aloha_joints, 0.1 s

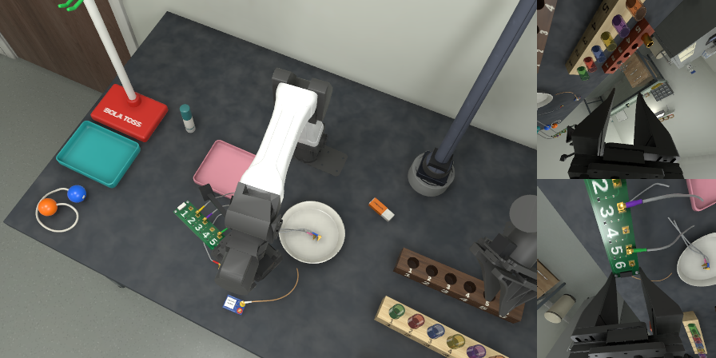R joints 6 17 80 78 96 -66, 415 -322 147, 10 -10 -99, -94 31 -13, 39. L joints 50 -31 124 41 118 -24, 299 165 195, 76 -18 -63, 61 53 59, 36. Camera 625 -123 1048, -39 -20 -90, -44 90 -1
[0.866, -0.537, 2.171, 0.722, 2.054, -0.419, 0.48, 0.105, 0.295, 1.401, 1.356, 1.682, -1.154, 0.52]

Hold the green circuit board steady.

[0.898, -0.520, 2.159, 0.736, 2.059, -0.476, 0.48, 0.128, 0.252, 1.401, 1.379, 1.672, -0.983, 0.38]
